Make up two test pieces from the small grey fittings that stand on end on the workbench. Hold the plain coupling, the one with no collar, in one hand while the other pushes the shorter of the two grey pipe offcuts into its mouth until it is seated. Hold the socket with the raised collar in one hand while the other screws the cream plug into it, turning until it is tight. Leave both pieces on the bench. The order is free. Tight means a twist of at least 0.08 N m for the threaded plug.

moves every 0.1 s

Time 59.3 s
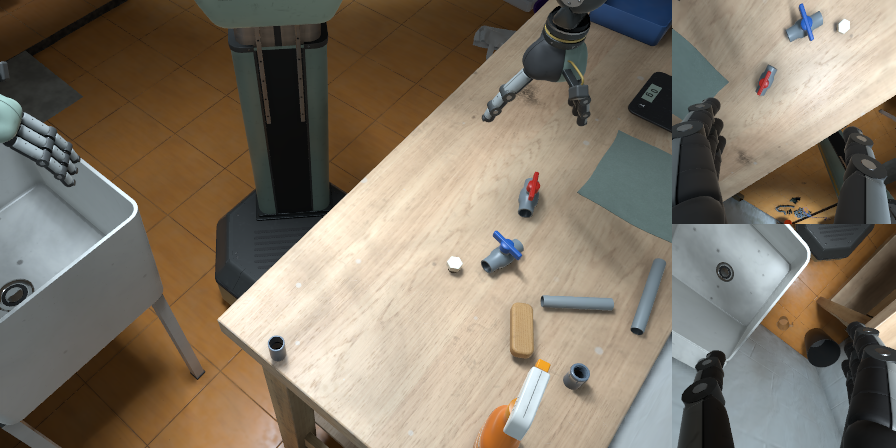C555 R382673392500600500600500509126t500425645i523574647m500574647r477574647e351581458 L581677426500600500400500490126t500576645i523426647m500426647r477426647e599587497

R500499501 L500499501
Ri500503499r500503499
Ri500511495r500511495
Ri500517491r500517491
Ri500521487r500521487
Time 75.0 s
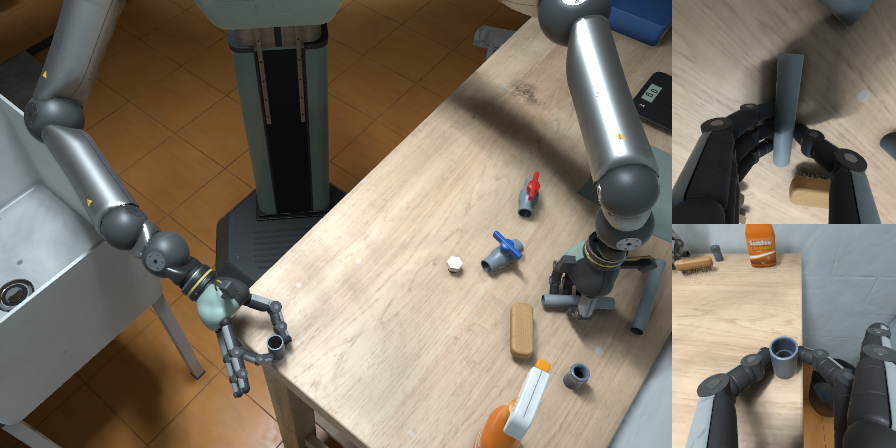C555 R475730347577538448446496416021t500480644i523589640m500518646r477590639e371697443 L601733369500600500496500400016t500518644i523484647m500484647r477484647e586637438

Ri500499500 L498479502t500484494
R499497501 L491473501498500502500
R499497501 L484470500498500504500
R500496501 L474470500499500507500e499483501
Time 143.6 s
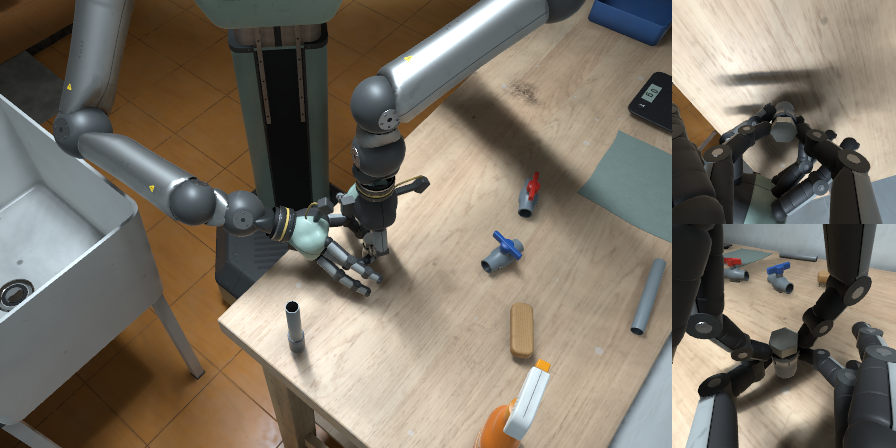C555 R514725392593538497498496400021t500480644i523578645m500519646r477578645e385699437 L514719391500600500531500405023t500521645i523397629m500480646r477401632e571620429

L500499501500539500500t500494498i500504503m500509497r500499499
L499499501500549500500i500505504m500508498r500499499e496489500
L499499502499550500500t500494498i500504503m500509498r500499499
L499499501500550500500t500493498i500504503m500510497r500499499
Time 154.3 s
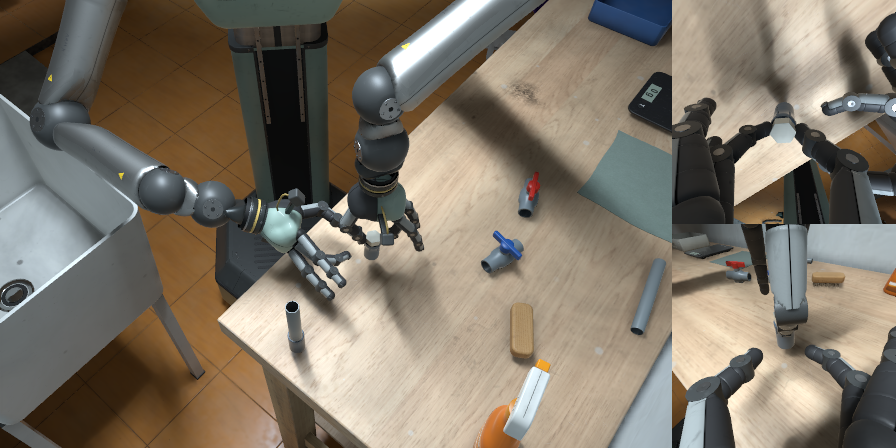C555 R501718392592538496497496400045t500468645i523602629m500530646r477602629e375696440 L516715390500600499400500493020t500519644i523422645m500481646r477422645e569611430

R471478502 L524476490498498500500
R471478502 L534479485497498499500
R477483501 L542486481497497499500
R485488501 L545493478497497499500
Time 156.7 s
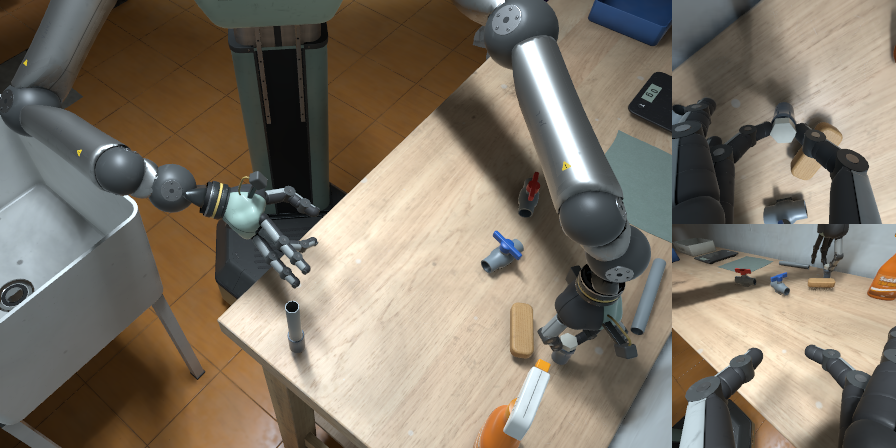C555 R488709393592538496498496400045t500468645i523602629m500530646r477602629e363690442 L592723345503600491403501474020t500519645i523422645m500481646r477422645e563635423

hold
hold
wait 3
L499499504
L499499505
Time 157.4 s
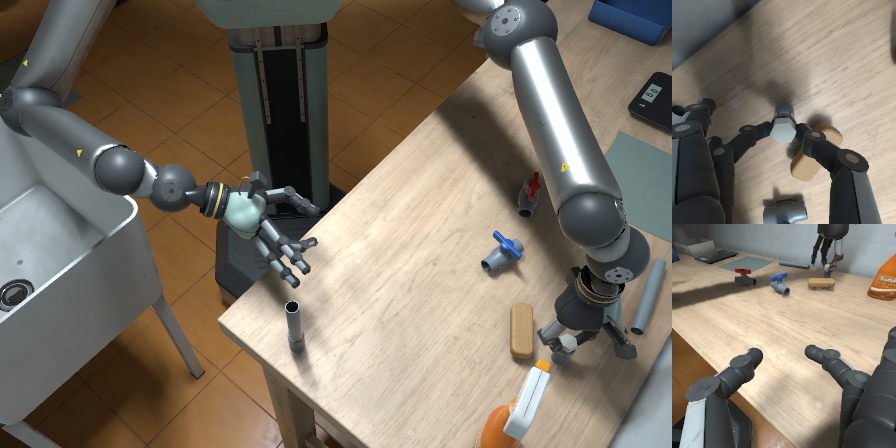C555 R488709393592538496498496400045t500468645i523602629m500530646r477602629e363690442 L592724345504600491403501474020t500519645i523422645m500481646r477422645e563635423

hold
hold
hold
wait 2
L499500503
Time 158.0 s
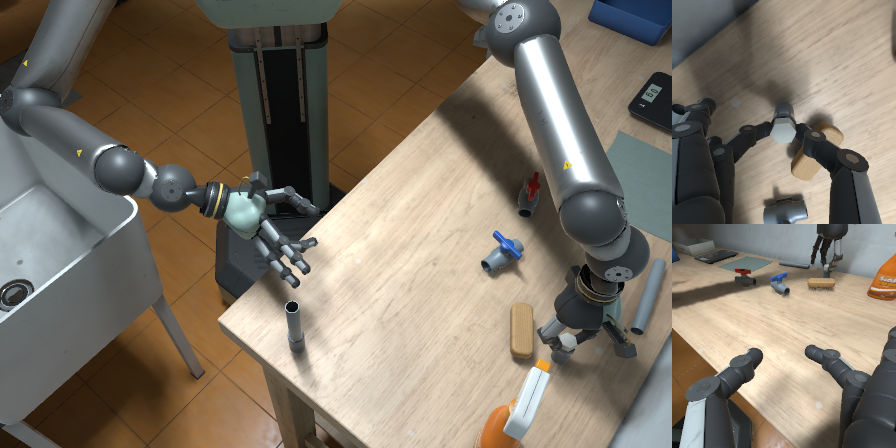C555 R488709393592538496498496400045t500468645i523602629m500530646r477602629e363690442 L592724346504600491403501474020t500519645i523422645m500481646r477422645e564635424

L499502503
L499502503
L499501503
L499502503t500487495m500521491
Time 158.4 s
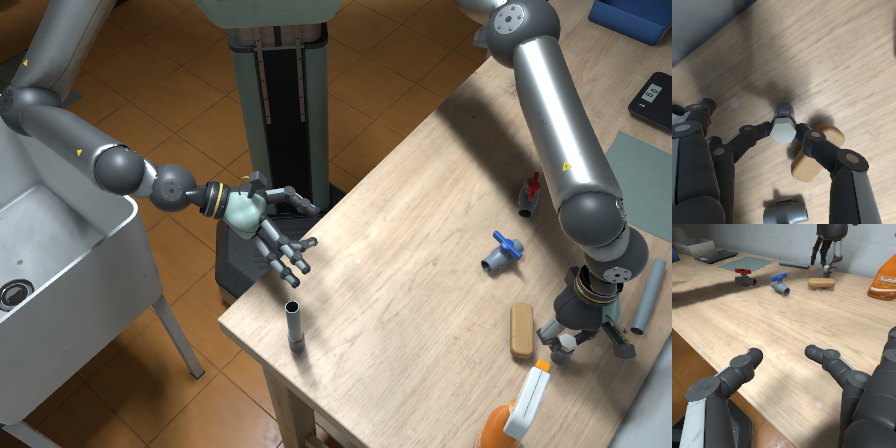C555 R488709393592538496498496400045t500468645i523602629m500530646r477602629e363690442 L592724346504600491403501474020t500519645i523422645m500481646r477422645e564635424

L499499502t500486494m500523490
L499498503t500483493m500526488
L499499503
hold
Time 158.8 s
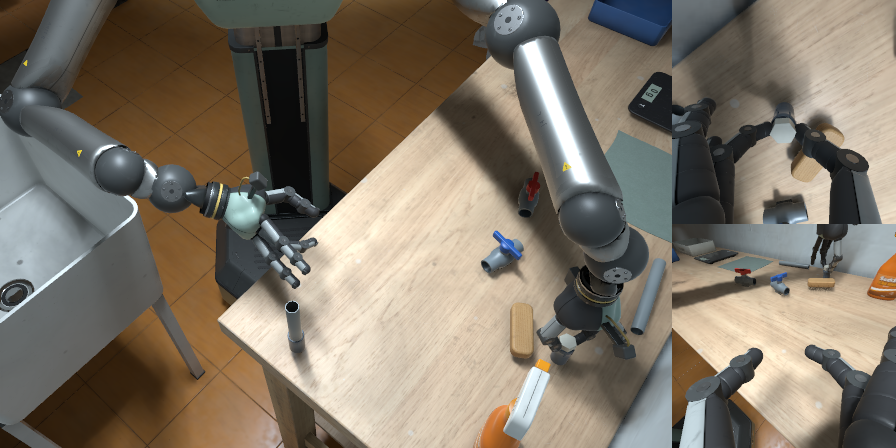C555 R488709393592538496498496400045t500468645i523602629m500530646r477602629e363690442 L592724346504600491403501474020t500519644i523422645m500482646r477422645e564635424

hold
hold
Lt500485494m500524490
Lt500493498m500511496
Lt500501500m500500501
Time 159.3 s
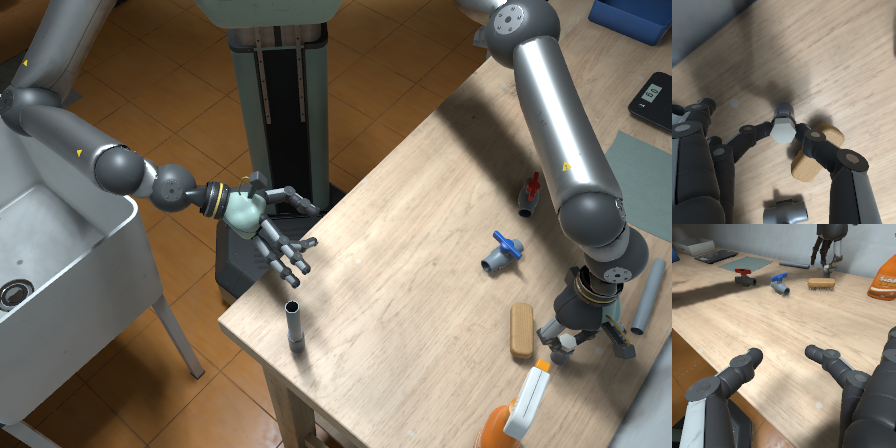C555 R488709393592538496498496400045t500468645i523602629m500530646r477602629e363690442 L592724346504600491403501474020t500519644i523422645m500481646r477422645e564635424

Lm500499500
Lt500501500
Lt500501500m500500499
Lt500502500m500499500
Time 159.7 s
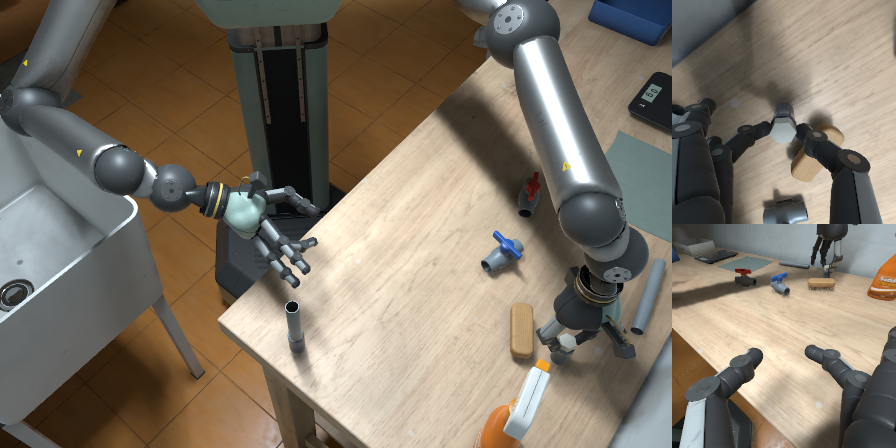C555 R488709393592538496498496400045t500468645i523602629m500530646r477602629e363690442 L592724346504600491403501474024t500521645i523422645m500479646r477422645e564635424

Lt500506500i500495498m500495500r500495498
Lt500511500i500486493m500490500r500487493
Lt500509500i500481489m500492500r500486492
Lt500505500i500483489m500496500r500487491
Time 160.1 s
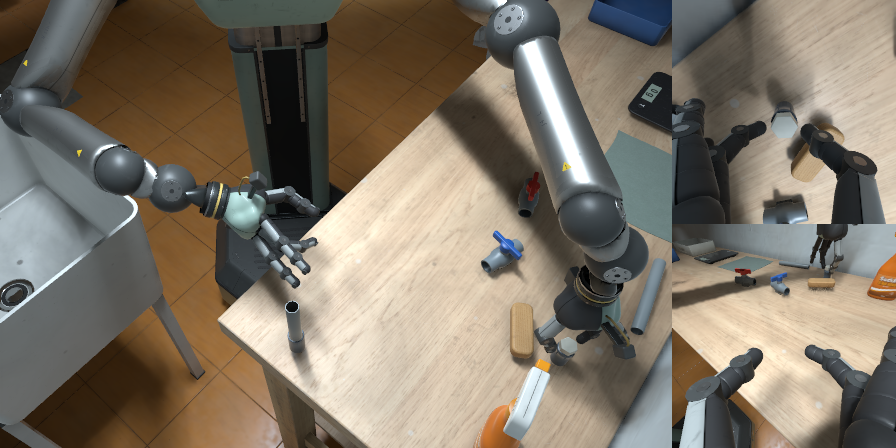C555 R488709393592538496498496400045t500468645i523602629m500530646r477602629e363690442 L592724346504600491403501474039t500529645i523410639m500472646r477412640e564635424

Li500489491r500488491
Li500495496r500491493
L499497503i500496496r500492494
L499494503r500496497
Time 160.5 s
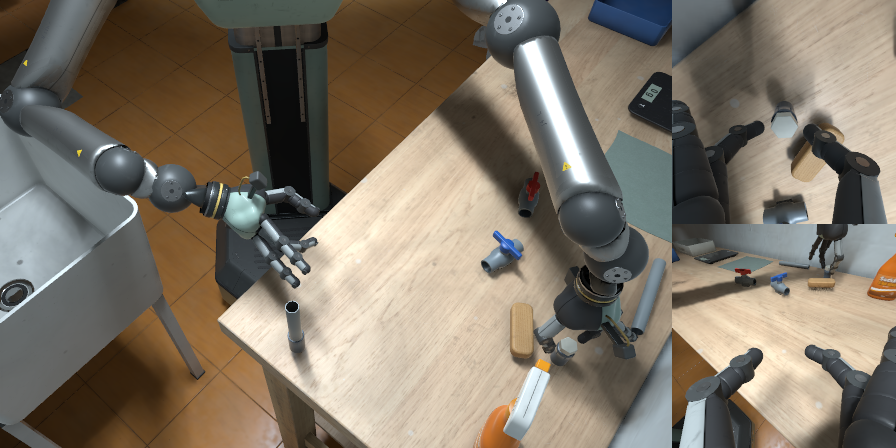C555 R488709393592538496498496400045t500468645i523602629m500530646r477602629e363690442 L592724346504600491403501474042t500530645i523402633m500471646r477400631e564635424

L499490504499499499500i500496496
L498486505498499499500i500498498r500499500
L497481508497500499500i500495496
L495478513497500499500
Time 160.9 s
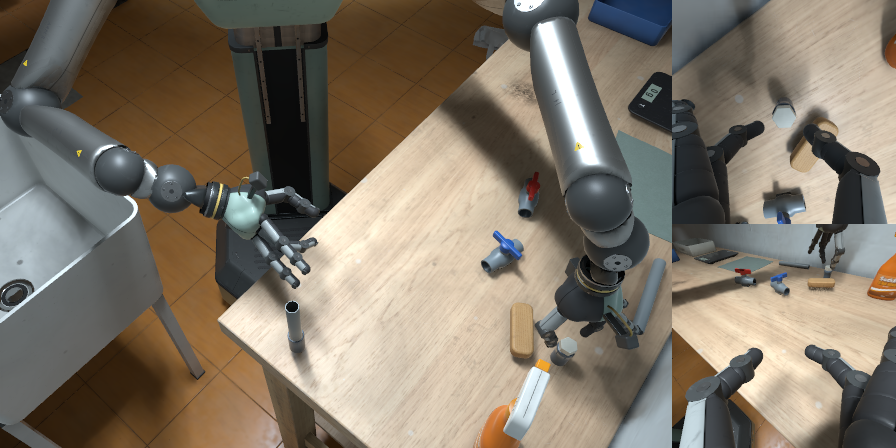C555 R488709393592538496498496400045t500468645i523602629m500530646r477602629e363690442 L591719347505599488404502474042t500530645i523403634m500471646r477397629e571628428

L492474519498500499500
L489470523497500499500r500499499
L488469524497500499500i500498498r500498498
L489470524497500499500
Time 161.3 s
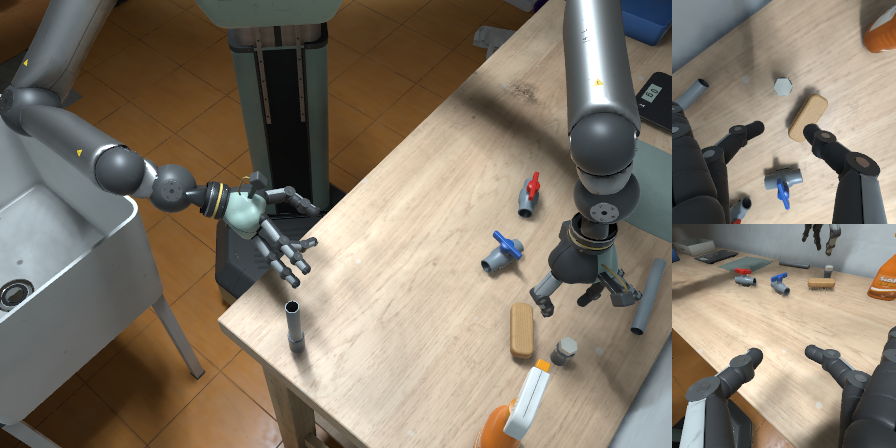C555 R488709393592538496498496400045t500468645i523602629m500530646r477602629e363690442 L588707355507598484404503473042t500530645i523399630m500471646r477399631e585618440

L491476520
L493483514499500500500i500498498
L496491507
L498497502i500497497
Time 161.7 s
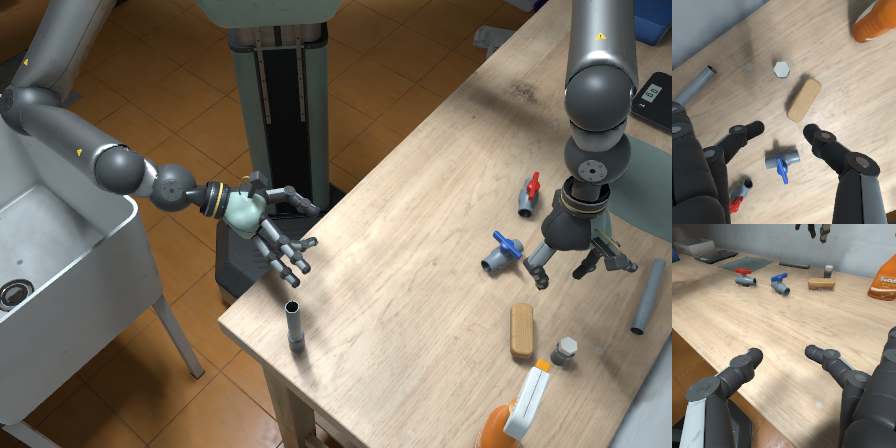C555 R488709393592538496498496400045t500468645i523602629m500530646r477602629e363690442 L585699361508598481404503473042t500530645i523399631m500471646r477399631e590613447

hold
hold
hold
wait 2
L499499500
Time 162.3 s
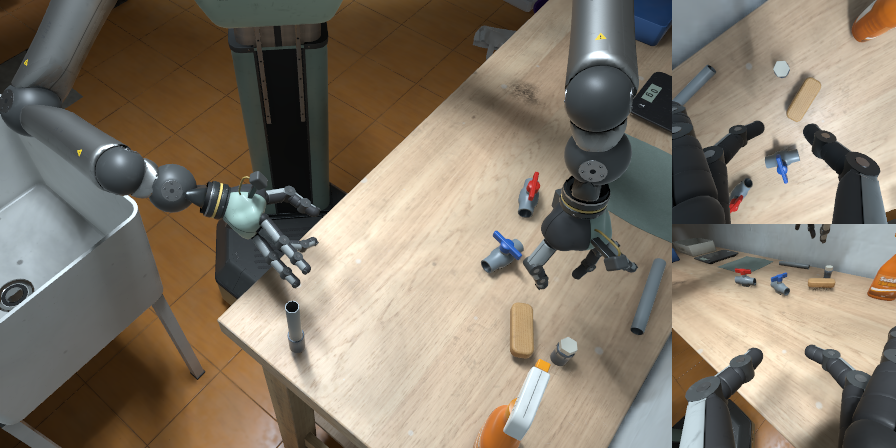C555 R488709393592538496498496400045t500468645i523602629m500530646r477602629e363690442 L585699361508598482404502473042t500530645i523399631m500471646r477399631e590613447

hold
hold
hold
hold
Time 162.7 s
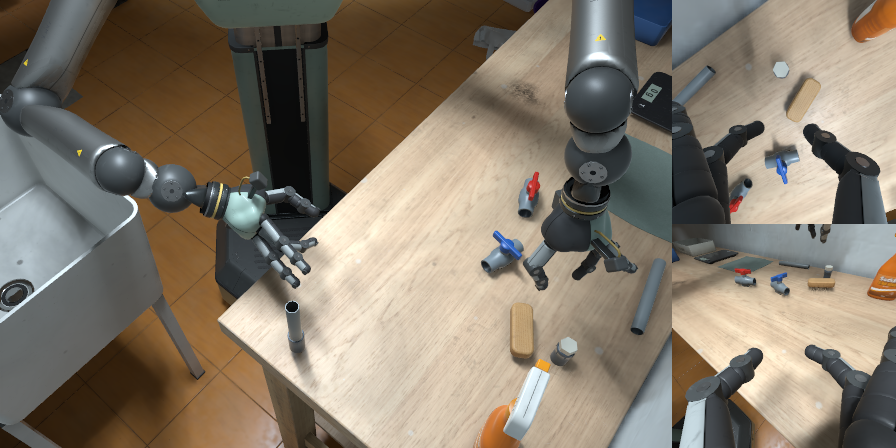C555 R488709393592538496498496400045t500468645i523602629m500530646r477602629e363690442 L585699361507598482404502473042t500530645i523399631m500471646r477399631e590613446

hold
hold
hold
hold
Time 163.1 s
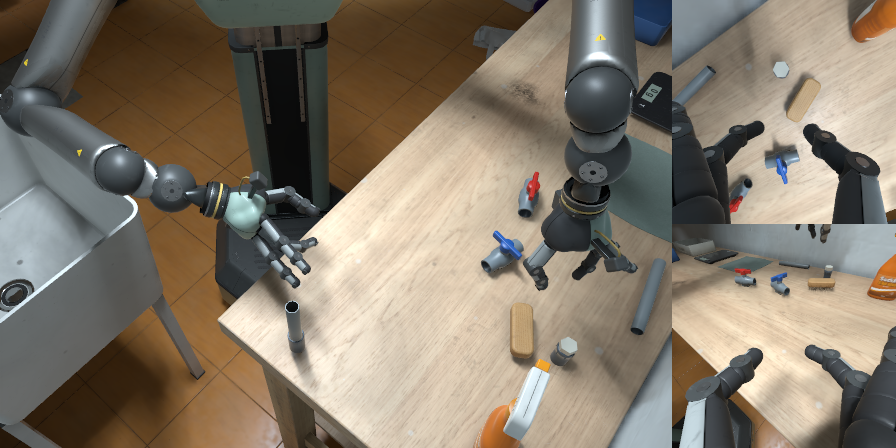C555 R488709393592538496498496400045t500468645i523602629m500530646r477602629e363690442 L585699361507598482404502473042t500530645i523399631m500471646r477399631e590613446

hold
hold
hold
hold
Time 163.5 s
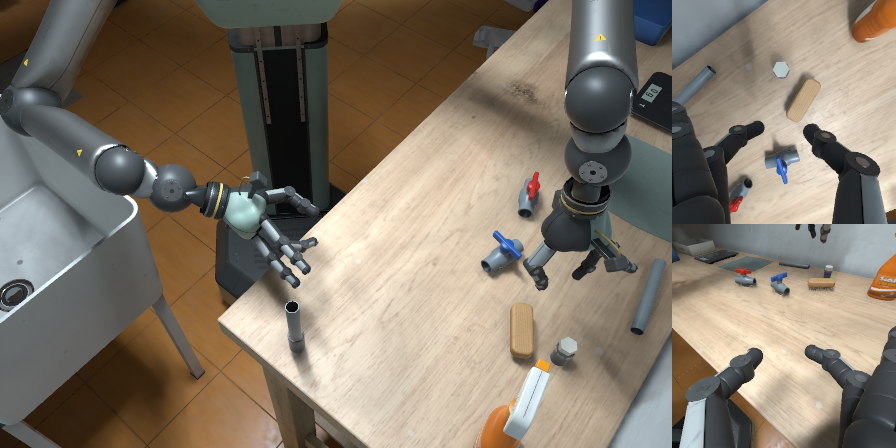C555 R488709393592538496498496400045t500468645i523602629m500530646r477602629e363690442 L585699361507598482404502473042t500530645i523399631m500471646r477399631e590613446

done
